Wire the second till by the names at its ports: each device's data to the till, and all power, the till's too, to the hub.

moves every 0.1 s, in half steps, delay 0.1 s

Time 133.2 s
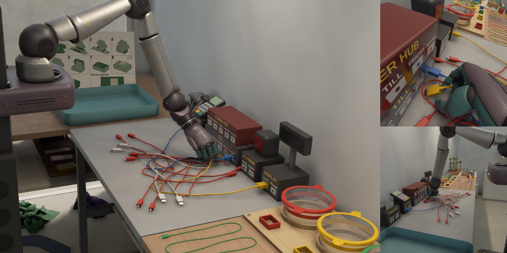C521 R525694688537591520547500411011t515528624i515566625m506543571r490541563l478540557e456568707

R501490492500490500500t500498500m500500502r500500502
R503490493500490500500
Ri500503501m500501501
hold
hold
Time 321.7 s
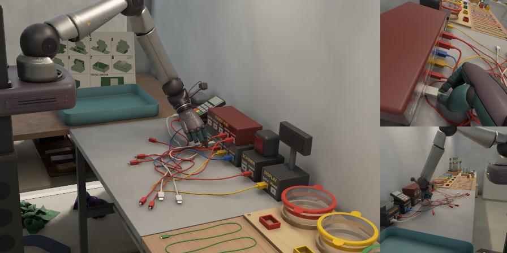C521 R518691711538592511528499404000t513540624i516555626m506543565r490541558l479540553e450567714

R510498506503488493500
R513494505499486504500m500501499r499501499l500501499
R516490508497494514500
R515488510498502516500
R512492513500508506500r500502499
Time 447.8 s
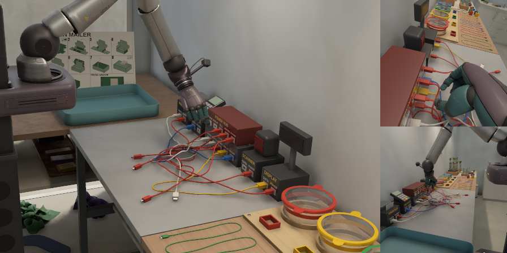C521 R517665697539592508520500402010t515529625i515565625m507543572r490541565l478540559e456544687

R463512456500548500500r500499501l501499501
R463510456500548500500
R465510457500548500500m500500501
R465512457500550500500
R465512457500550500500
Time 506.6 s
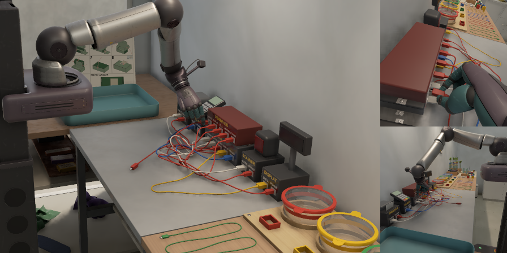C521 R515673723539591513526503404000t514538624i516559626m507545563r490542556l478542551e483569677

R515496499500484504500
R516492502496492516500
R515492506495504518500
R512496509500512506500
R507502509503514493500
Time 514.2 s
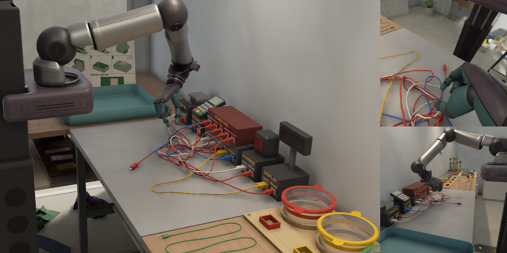C521 R488667698525591467420500441011t515528624i515565626m506544574r490540566l479539560e486568666

R471510470500548500500
R471512470500548500500
R471512470500548500500
R469514469498548499500
R472516468500550500500
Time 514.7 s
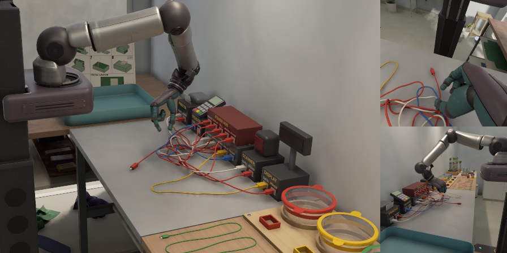C521 R482670692512591460404500472011t515528624i515565626m506544574r490540566l479539560e488569657

R472518468500548500500e506512440
R472518468500548500500
R471518470500548500500
R469520469500548500500
R470522467500550500500
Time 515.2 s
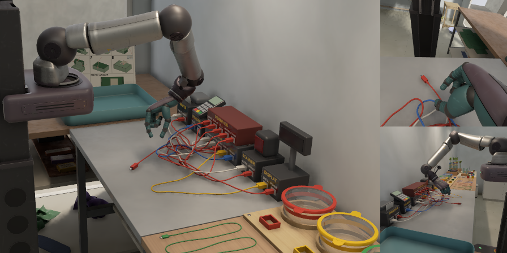C521 R475674686498591458400501507011t515528624i515565626m506544574r490540566l479539560e489571645

R470522467500548500500
R472522468500548500500
R472524468500548500500
R472524468500548500500e488518420
R473524470500544500500e485532411
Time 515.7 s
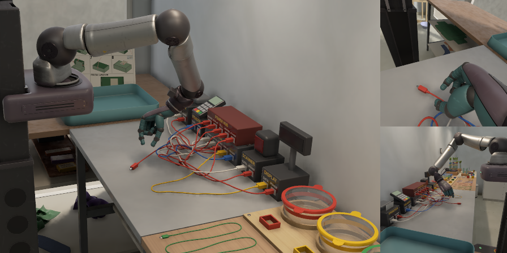C521 R469679679483591461409501541011t515528624i515565626m506544574r490540566l479539560e488572632

R477522476502536501500e486528426
R483520483502526501500e489522451
R489512489500516500500e493510474
hold
hold
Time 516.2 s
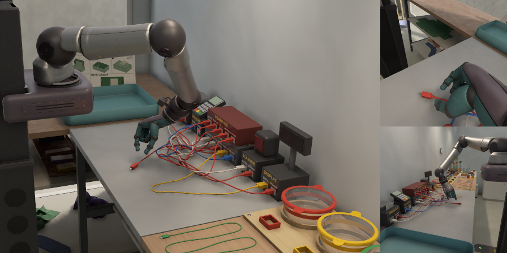C521 R465683675475591466420500560011t515528624i515565626m506544574r490540566l479539560e485576618

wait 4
R497500501
hold
hold
hold
R492510493505496498500
R482522485508492495500
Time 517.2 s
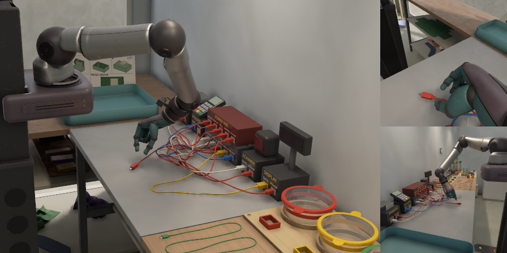C521 R465683675475591466420501561011t515528624i515565626m506544574r490540566l479539560e485577618

R474536477511488494500
R473546477512488492500
R477546481
R486540486506496496500
R492526493
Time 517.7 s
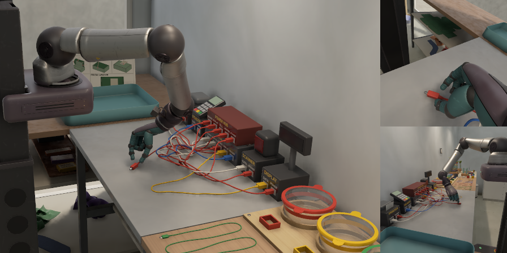C521 R461691672481594471417500555011t515528624i515565626m506544574r490540566l479539560e485580615

R497512497
hold
hold
Rt500504500i500495500
hold
Rt500504500i500494500
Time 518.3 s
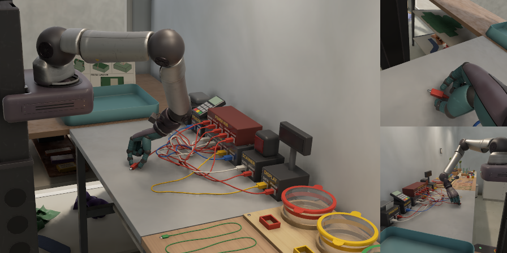C521 R460694671481594472416500555010t515529624i515565626m506544574r490540566l479539560e485582614

Rt500504500i501494500
Ri501494500
Rt500504500
Rt500503499i500495498r500500499
Rt501508497i501492496m500500497r500500497l500501498
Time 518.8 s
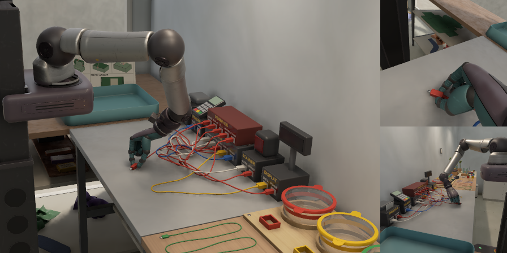C521 R460694671481594472416500555003t515533625i516558626m506544574r490540566l479539560e485582614

Rt501511496i502489495l501500497
Rm500500497r500500497
Ri502490497m500500497r500500497l501500497
Rm500500497r500500497
Rm500500497r500500497l500500498
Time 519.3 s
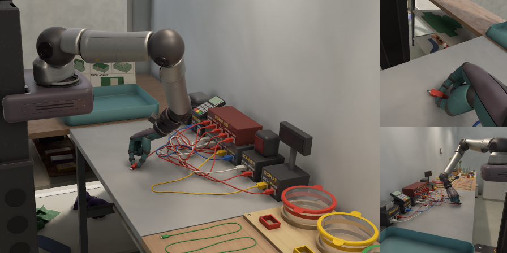C521 R460694671481594472416500555002t515534624i516557625m506544571r491540563l479539556e485582614

Rm500500497r500500497l500500498
hold
R495494496t502515495i502485494m500500497r500501498l500501498
R488482491497500501500t502516495i502483494m500500497r499501498l500501498
R474476479
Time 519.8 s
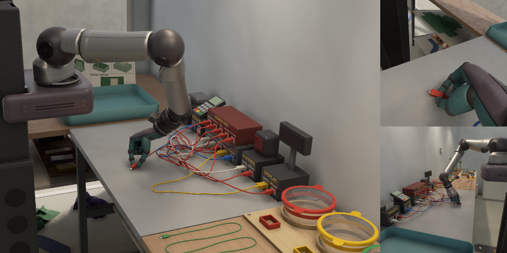C521 R460694670481594472416500555001t515534624i516557625m506544566r491540559l479540553e485582614

R456478464494498504500m500501497r499501498l500501499
R441486452494498504500i503484493l500501499
R435490447492500505500t502517494r500502499
R438488450492498505500l500501499
R443484459492494505500
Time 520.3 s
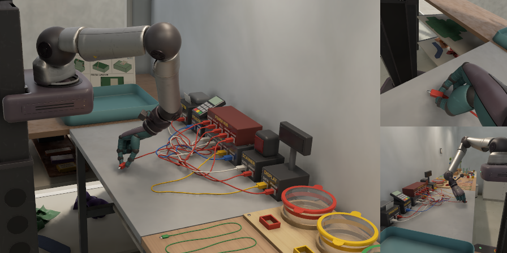C521 R450690662479592467416500554002t515534624i516556625m506545563r490542556l478541551e482577611

R465472484494484504500
R495456518497472503500
R523442547497460501500
R534436562500454500500
R538438568500452500500
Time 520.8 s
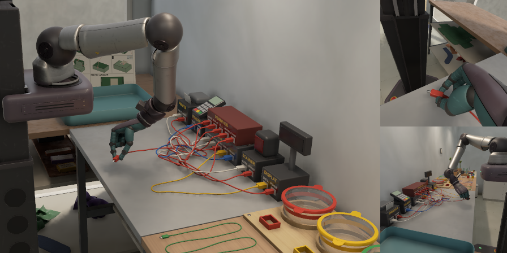C521 R447682663483591461408500539002t515534624i516556625m506545563r490542556l478542551e483572616

R537442566500454500500
R535452565500454500500
R532464562500452500500
R528476560500452500500
R526484559500452500500
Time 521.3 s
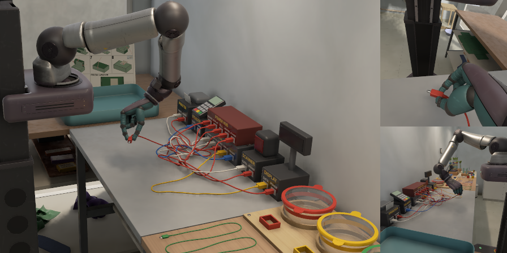C521 R456672676498591458400500505002t515534624i516556625m506545563r490542556l478542551e487567634

R525488559500454500500
R525490559500452500500e504514583
R525492557500452500500e501514580
R523492556500452500500e498514578
R524492554499454497500
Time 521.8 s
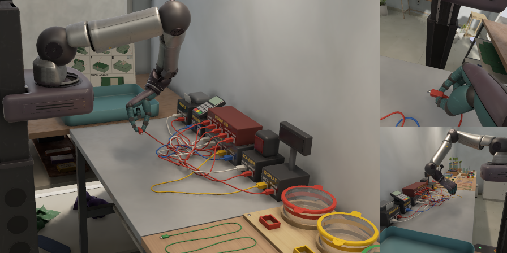C521 R462669689512591460404499470002t515534624i516556625m506545563r490542556l478542551e488569652

R524490554501454498500
R526490555501452498500
R526492555500452500500
R526492555500452500500
R526494555500452500500
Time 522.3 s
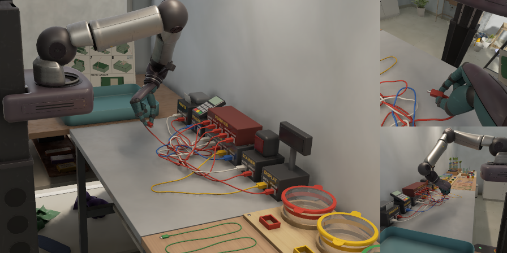C521 R468668701525591466420500440002t515534624i516556625m506545563r490542556l478542551e486570668

R529496552500452500500
R530502550500452500500
R533508547501454498500
R536514546501454498500
R537518542501452498500
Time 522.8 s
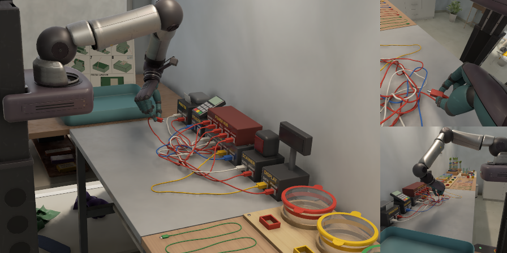C521 R475668713535591477445499416002t515534624i516556625m506545563r490542556l478542551e482571680

R540522541500452500500
R540522541500452500500
R542522542500452500500
R540522541502452501500t503517494
R542524542502452501500e492516521
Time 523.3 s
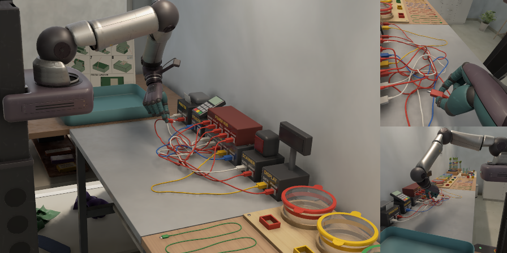C521 R484673723541591490477499403002t515534624i516556625m506545563r490542556l478542551e479574688

R540524541503452499500e494514517
R542524542501452498500
R542522542501452498500
R542522542500452500500
R539530537502456501500
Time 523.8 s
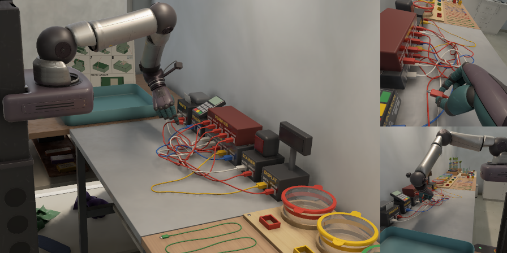C521 R493678733542591505512499401002t515534624i516557625m506545563r490542556l478542551e477577692

R537542531502462501500
R532550523501470498500
R526552516501480498500
R516540508501488498500
R508522501
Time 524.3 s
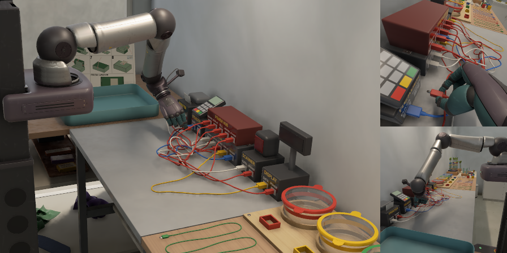C521 R500688740540591514535499406002t515534624i516557625m506545563r490542556l478542551e477581695

hold
hold
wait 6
R504498500503502499500
R508500501504504495500
R512500502504506491500
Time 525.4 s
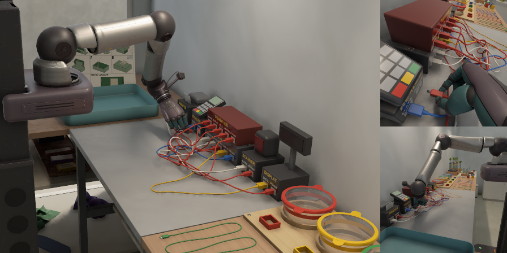C521 R501690740540590515536500407002t515534624i516557625m506545563r490542556l478542551e477583695

R514502503504506489500
R515502506504506491500
R518502505503504493500
R518500505
R516498504
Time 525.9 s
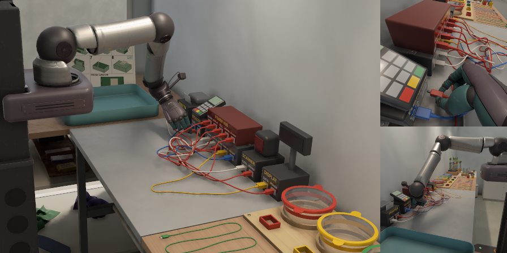C521 R504690741546587516532500405002t515534624i516557625m506545563r490542556l478542551e476585697

hold
hold
hold
R507496505503508508500t505520493i503480492
R510494508504514512500t507530486i506470485m500500501l500500501
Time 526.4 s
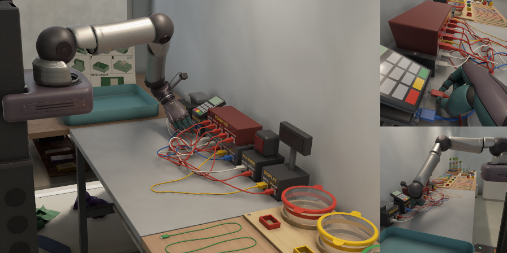C521 R506690742547587516532500405001t514535624i516557625m506545563r490542556l478542551e475586697

R510494508505518508500t507533483i507467482
R510498508504518500500t507533483i507466481m501500500r500501500
R509504505506508490500t507532484m500500499l501500500
R508504501506496485500
R511500498503488493500
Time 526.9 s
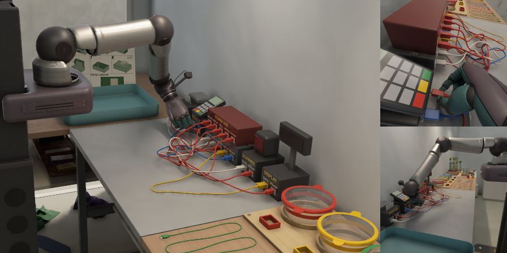C521 R506690743545588513522503403000t514537623i516558626m507545563r490543556l478542552e475587697

R514494497499486504500
R516490502496494516500
R515490506495502518500
R513494509500510506500
R510500508503512493500t510531484
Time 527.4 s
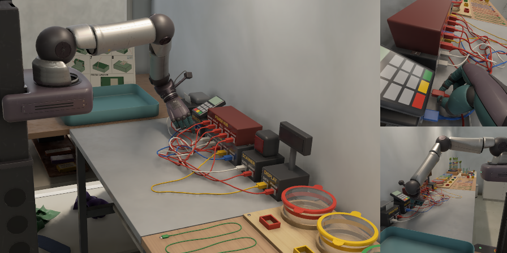C521 R507690743541590514527503404000t513537623i516558626m507545563r490543556l478542551e476586696

R509506505507506481500
R510506502506496479500
R515502499504488491500
R517496500500486504500
R520490503499492515500t506531485i508464480
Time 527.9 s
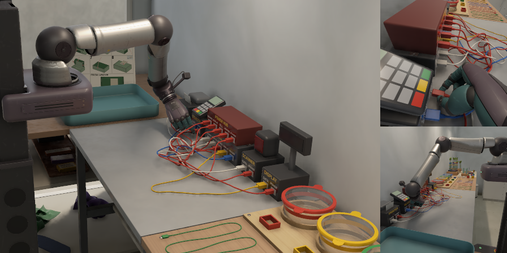C521 R507690743548587515525503403000t513537623i516558626m507545563r490543556l478542551e475587698

R519490507498502516500
R515494510500510506500
R509500510502512494500
R506502507503504486500
R506502502505496487500
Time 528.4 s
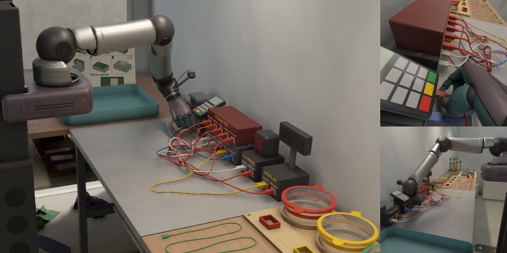C521 R508690743542590513524503403000t511538622i516559626m507545563r490543556l478542551e476587697

R508500501503494493500
R509498504502496501500
hold
hold
hold
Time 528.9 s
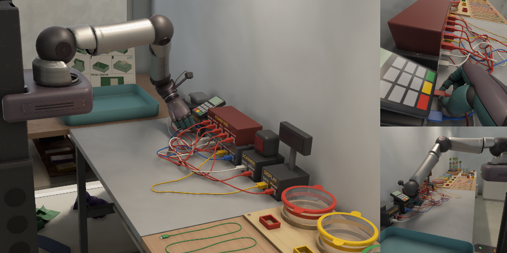C521 R508690743545588514525503403000t511538622i516559626m507545563r490543556l478542551e476587697

R507498503
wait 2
R509498504500498500500
R511496504501498503500
R510498506502500501500
hold
R510498506501500496500
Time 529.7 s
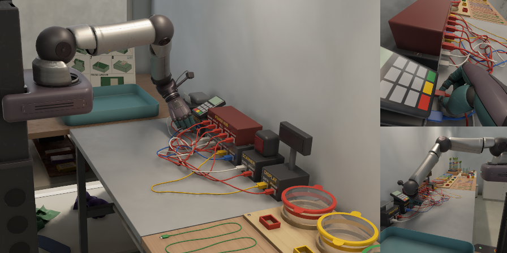C521 R508690743543589514525503403000t511538622i516559626m507545563r490543556l478542551e476587697

R511498504501498496500
hold
hold
hold
R506498500t512538477i511456470
R501498498t509532484i508463479
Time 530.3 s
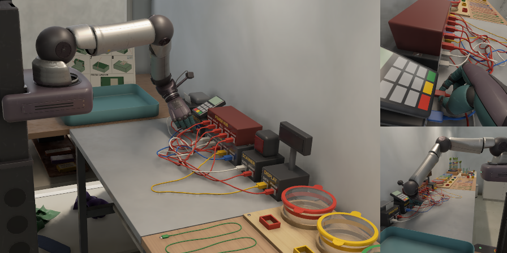C521 R508690744544589514525503403000t511538622i516559626m507545563r490543556l478542551e475587697

Rt503511496i502486495
Rt499499500i500501500
R503498499t499497500i499503500
Rt500495500i500505500
Rt503493501i500505499m500499505r500498503l500498503
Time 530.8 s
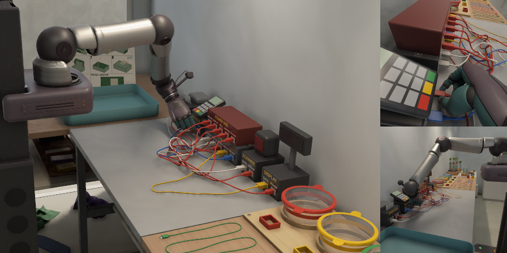C521 R508690744545588515525503403002t510536623i515561626m507545563r490543556l478542551e476587697

Rt504493501m500499504r500499503l500499503
Rt504497501i500501499m500499508r500498507l500499504
R497496497t502499501m500500505r500500504
R491484495496500499500t501500501r500500504l501498504
R480470490494500498500m500500502r500500502
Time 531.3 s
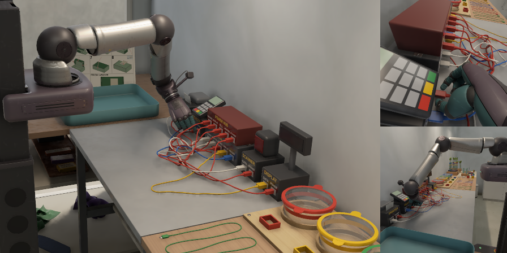C521 R508690744545588515525503403010t514529624i515565625m507544570r490541562l478541555e476587697

R463450484494500498500m500500502r500500502l501499503
R447436475l500500502
R441416471m500500502r500499501
R438402467500498500500t501493500i500507500r500499501
R436392460499492502500t501485500i500514500m500500502e501410460
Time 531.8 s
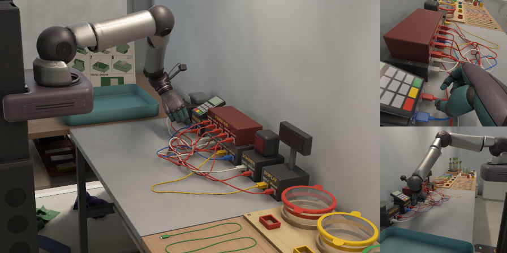C521 R501680740546588512526500403010t514529624i516565625m507544572r490541565l479539559e476577695

R435394451499482502500
R436410437499468502500t500491500
R441430426497452501500
R445452419497444503500
R450466419497438503500
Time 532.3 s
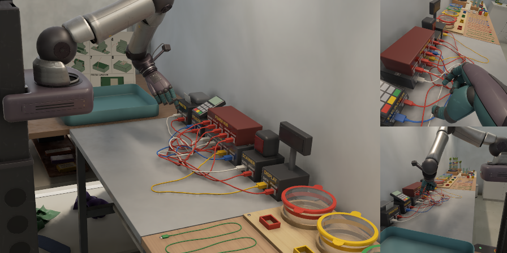C521 R488660730542588520541501409032t515515625i515579625m507544574r490540566l479539560e475557684

R452474419499438504500
R454478420499438504500e487438422
R455478421497438503500e486442420
R455478423497438501500
R456478425497440501500
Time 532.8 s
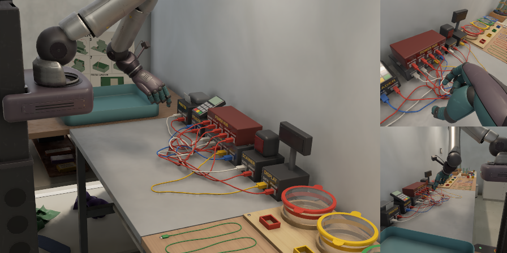C521 R477654714528590534577500436032t515514625i515579625m507544574r490540566l479539560e473541668

R458480430497444501500
R465484441497454501500
R473488458497464501500
R484494475
hold
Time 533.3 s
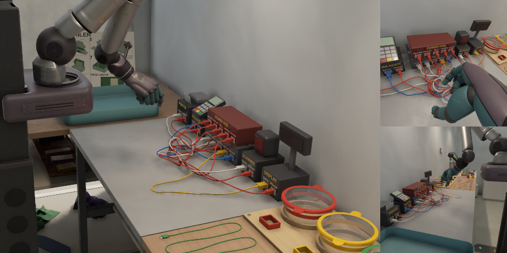C521 R469650701513591540595500469032t515514625i515579625m507544574r490540566l479539560e467531653

hold
hold
R499498497
hold
hold
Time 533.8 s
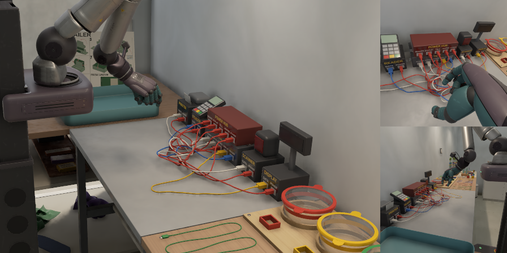C521 R468650700511591540596500473032t515514625i515579625m507544574r490540566l479539560e466530651

hold
hold
hold
hold
hold
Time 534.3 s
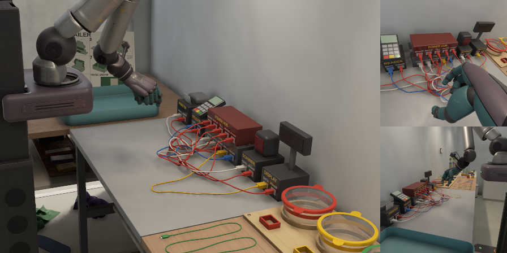C521 R468650700511591540596500473032t515514625i515579625m507544574r490540566l479539560e466530651

done
